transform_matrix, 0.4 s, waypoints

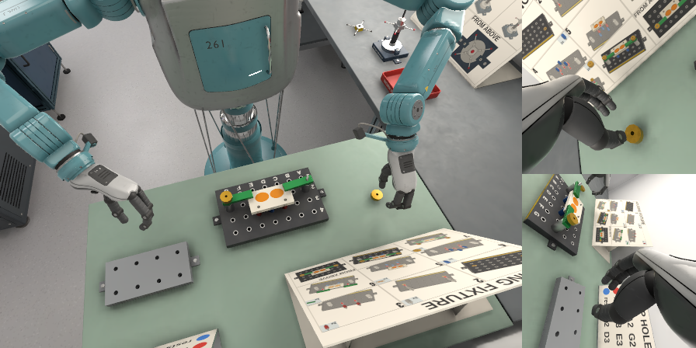R 489 -303 163, 42 -6 -91, 46 87 15, 38, tips 15 21 124, 24 73 126, 6 73 125. L 541 287 53, 0 0 -100, -100 0 0, 38, tips 15 -20 124, 24 -73 125, 6 -73 125. Base. Camera 777 -79 719, -50 9 -86, 26 97 -4
right matrix: -0.780 0.463 0.420 0.489 0.484 0.873 -0.063 -0.303 -0.396 0.154 -0.905 0.163; gripper: 0.038; thumb: 0.015 0.021 0.124; index: 0.024 0.073 0.126; middle: 0.006 0.073 0.125
left matrix: 0.004 -1.000 0.001 0.541 -1.000 -0.004 -0.002 0.287 0.002 -0.001 -1.000 0.053; gripper: 0.038; thumb: 0.015 -0.020 0.124; index: 0.024 -0.073 0.125; middle: 0.006 -0.073 0.125
base: 0.000 0.000 0.000

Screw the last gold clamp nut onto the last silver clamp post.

right index: 0.023 0.073 0.126
left matrix: 0.004 -1.000 0.003 0.525 -1.000 -0.004 -0.001 0.281 0.001 -0.003 -1.000 0.044; middle: 0.006 -0.074 0.125
